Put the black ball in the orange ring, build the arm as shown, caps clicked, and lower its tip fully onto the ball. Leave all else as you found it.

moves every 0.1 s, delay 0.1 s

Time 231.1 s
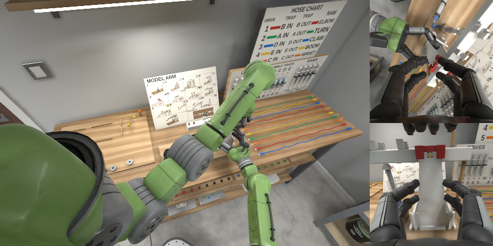C549 R553657372471500596596500529044t519470646i518530646m482535646r482465646e555644237 L553630369497599516433486573022t518520646i518482647m482482647r482519646e505598306 E529549

Rt499515496i499479494m499474493r499524494 L499495500488530501500e500477514
Ri499479494m499474493r499524494e500499502 L499500500492523499500e500488511
Ri499479494m499474493r499524494 L499506499495514499500
Ri499479494m499474493r499524494 L499506499497507500500
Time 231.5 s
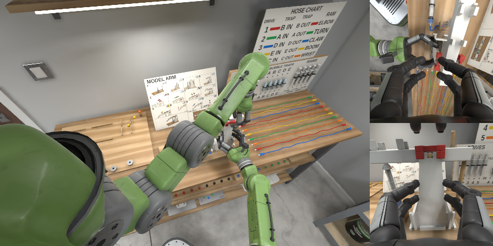C549 R553658372471500596596500529044t519470646i518530646m482535646r482465646e555644237 L553630369500600502466498594024t518520647i518480647m482480647r482520646e505589311 E529549

Ri499479494m499474493r499524494 L499504499499503500500
Ri499479494m499474493r499524494
Ri499479494m499474493r499524494 L499500499500501500500
Ri499479494m499474493r499524494
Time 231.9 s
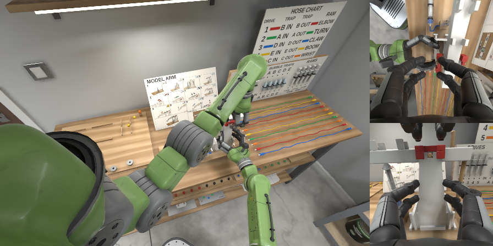C549 R553658372471500596596500529044t519470646i518530646m482535646r482465646e555644237 L553631369500600500470500595024t518520647i518480647m482480647r482520646e505590312 E529549

Ri499479494m499474493r499524494
Ri499479493m499474493r499524494
Ri499479493m499474493r499524494
Ri499479494m499474493r499524494
Ri499479494m499474493r499524494 L500501498
Ri499479494m499474493r499524494 L501504498
Ri499479494m499474493r499524494
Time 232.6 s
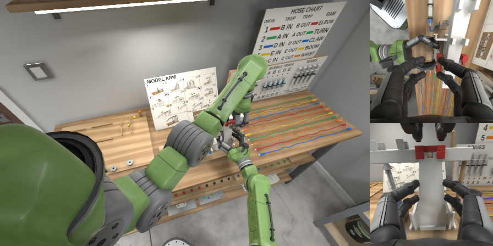C549 R553658372471500596596500529044t519470646i518530646m482535646r482465646e555644237 L554632369500600500471500596024t518520647i518480647m482480647r482520646e505590312 E529549

Ri499479494m499474493r499524494
Ri499479494m499474493r499524494 L499500499
Ri499479494m499474493r499524494
Ri499479494m499474493r499524494
Ri498479494m499474493r498524494 L499501498
Ri498479494m498474493r498524494 L499504498
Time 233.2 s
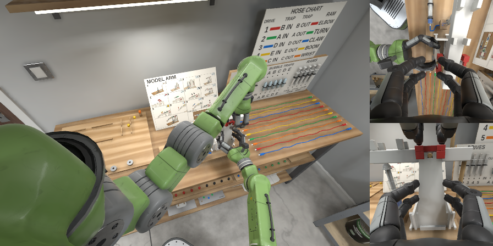C549 R553658372471500596596500529044t519470646i518530646m482535646r482465646e555644237 L554633369500600500471500596024t518520647i518480647m482480647r482520646e505591312 E529549

Ri498479494m498474493r498524494 L500505499
Ri498479494m498474493r498524494 L500506499
Ri498479494m498474493r498524494 L500506498
Ri498479494m498474493r498524494 Lt500501501r500502501
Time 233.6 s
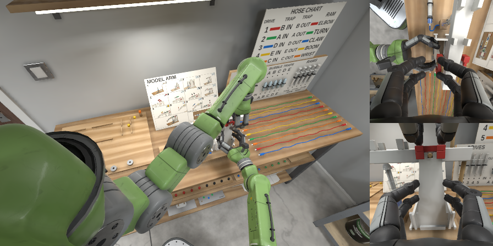C549 R553658372471500596596500529044t519470646i518530646m482535646r482465646e555645237 L554633369500600501471499596023t518519646i518480647m482480647r482518646e505591312 E529549

Ri498479494m498474493r498524494 L499506499
Ri498479494m498474493r498524494 Lt500502501r500503502
Ri498479494m498474493r498524494
Ri498479494m498474493r498524494 Lt500502502r500504502
Ri498479494m498474493r498524494
Ri498479494m498474493r498524494 L500509499t500503502r500504502
Ri498479494m498474493r498524494 L500511499r500505502
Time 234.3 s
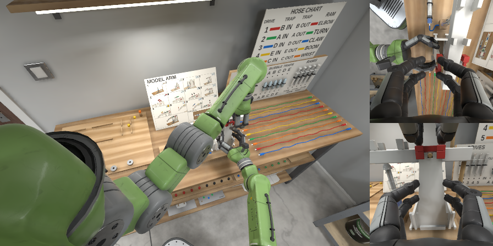C549 R553658372471500596596500529044t519470646i518530646m482535646r482465646e556645238 L554633369500600501471499596023t518519646i518480647m482480647r482518646e505592312 E529549

Ri498479494m498474493r498524494 L500513498
Ri498479494m498474494r498524494 L499514498
Ri498478494m498474494r498524494 Lt500504502r500506502
Ri498478494m498474494r498524494 Lt500505502r500507502
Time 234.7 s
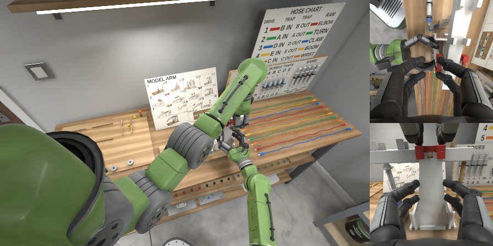C549 R553658373471500596596500529044t519470646i518530646m482535646r482466646e556645238 L554633370500600502471498596022t519518646i518480647m482480647r482518646e506592313 E529549

Ri498479494m498473493r498524494
Ri498478494m498473493r498524494 Lt500506502
Ri498478494m498473493r498524494 Lr500508503
Ri498478494m498474493r498524494
Ri498478494m498474493r498524494 L500513498
Ri498478494m498473493r498524494 L500514497t499506502r500508503
Ri498478494m498474493r498524494
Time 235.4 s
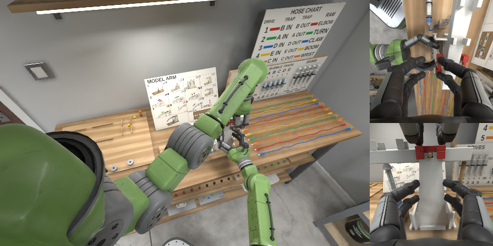C549 R553658373471500596596500529044t519470646i518530646m482535646r482466646e556644238 L554633370500600502471497596023t519520646i518480647m482480647r482519646e506592313 E529549

Ri498478494m498474493r498524494
Ri498478494m498474493r498524494
Ri498478494m498474493r498524494
Ri498478494m498474493r498524494 Lt499504503
Ri498478494m498474493r498524494 Lr500507503
Ri498478494m498474493r498524494
Ri498478494m498474493r498524494 L499514499
Ri498478494m498474493r498524494 L498514501
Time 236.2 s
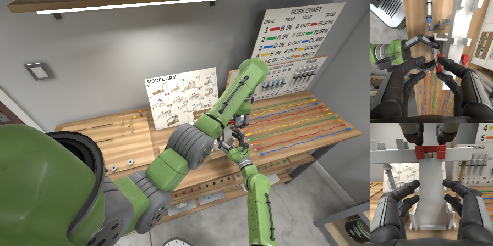C549 R553658373471500596596500529044t519470646i518530646m482535646r482466646e556644239 L554633370499600503471497596024t519520647i518480647m482480647r482520647e506592313 E529549

Ri498478494m498474493r498524494 L498514501497500499500
Ri498478494m498474493r498524494 Lt499505502r500508503
Ri498478494m498474493r498524494
Ri498478494m498474493r498524494 Lr500509503
Ri498478494m498474493r498524494
Ri498478494m498474493r498524494 Lt499506502
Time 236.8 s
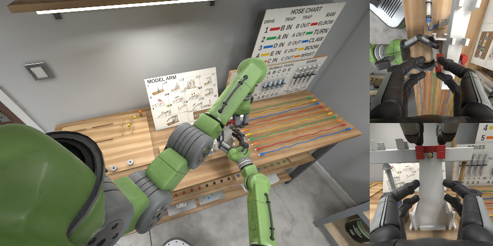C549 R553658373471500596596500529044t519470646i518530646m482535646r482466646e556644239 L554633370500600503471497596023t519519647i518480647m482480647r482519647e506592313 E529549

Ri498478494m498474493r498524494 L499515499
Ri498478494m498474493r498524494 L499517498r500510503
Ri498478493m498474493r498524494 L499519498
Rt501515496i498478493m498474493r498524494 L500519498
Ri498478493m498474493r498524494 Lr500511503
Ri498478493m498474493r498524494 Lt498507502
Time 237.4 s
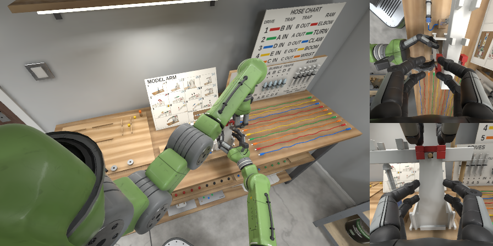C548 R553658373471500596596500529044t519471646i518530646m482535646r482466646e556644239 L554633370500600503471497596023t519519646i518480647m482480647r482519646e506593313 E529549

Rt500514496i498478493m498474493r498524494
R500500499500500500500i498478493m498474493r498524494 Lr500512503
Ri498478493m498474493r498524494 Lt498507503
Ri498478493m498474493r498524494 Lr500512504
Ri498478493m498474493r498524494 L499512498
Ri498478493m498474493r498524494 L499505498
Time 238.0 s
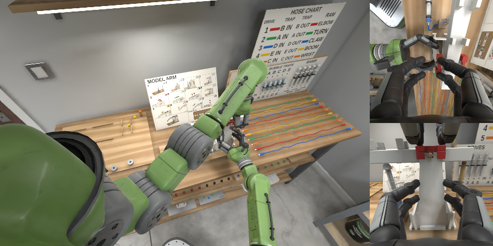C549 R553658373472500596596500528044t519471646i518530646m482535646r482466646e556644239 L554634370500600503471497596024t518520646i518480647m482480647r482519646e506593313 E529549

Ri498478493m498474493r498524494 L499499499r500511504
Ri498478494m498474493r498524494 L499494499
Ri498478494m498473493r498524494 L498489499t500501500
Ri498478494m498474493r498524494 L499486498t501496499r500499499
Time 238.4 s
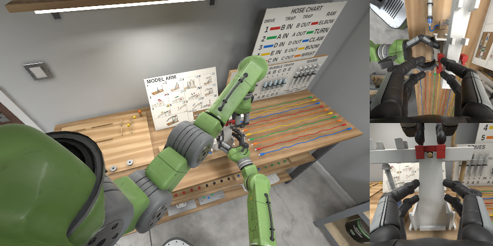C549 R553657372471500596596500529044t519470646i518530646m482535646r482465646e555644237 L554632368500600500471500596030t517526649i518480647m482480647r482529650e505590312 E529549

Ri498478494m498474493r498524494 L499490498t502495498r500492497
Ri498478494m498474493r498524494 Lt501495498r500491497
Ri498478494m498474493r498524494 Lr500493498
Ri498478494m498474493r498524494 Lt500499500
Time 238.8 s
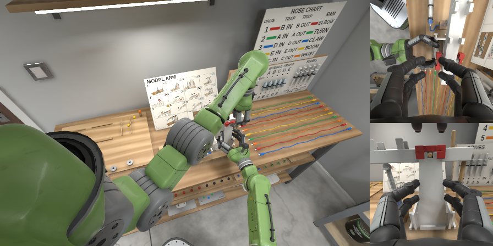C549 R553658372471500596596500529044t519470646i518530646m482535646r482466646e555645237 L554628369500600500471500596024t518521647i518480647m482480647r482523647e505587312 E529549

Ri498478494m498474493r498524494
Ri498478494m498474493r498524494 L500500498501494500500t500505500i500494500m500494500r500504500
Ri498478494m498474493r498524494 L500501498502483500500t500511500i500489500m500489500r500510500
Ri498478494m498474493r498524494 L500502499502474500500t500515500i500484500m500484500r500515500
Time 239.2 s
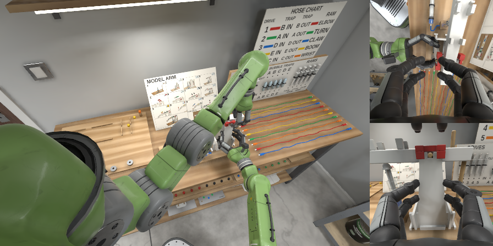C549 R553658372471500596596500529044t519470646i518530646m482535646r482466646e555644237 L554629368500600501464499593029t518523647i518478647m482478647r482522647e505587312 E529549

Ri498478494m498474493r498524494 L500502499502470500500t500512500r500513500e501502499
Ri498478494m498474493r498524494 L499501499503470500500i500492500
Ri498478494m498474493r498524494 L499502499503471500500
Ri498478494m498474493r498524494 L499502499503471499500
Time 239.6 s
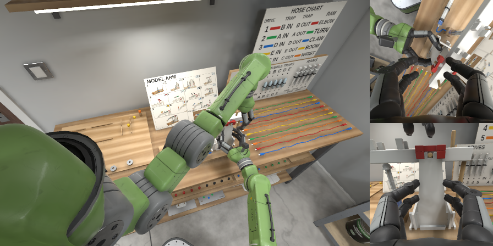C549 R553657372471500596596500529044t519470646i518530646m482535646r482466646e555644237 L554629369499600505428496569057t518536647i518464647m482464647r482536647e505587310 E529549

Ri498478494m498474493r498524494 L499502499503471499500
Ri498478494m498474493r498524494 L500501499503471499500e501504499
Ri498478494m498474493r498524494 L500501499503471499500
Ri498478494m498474493r498524494 L499502499503471498500
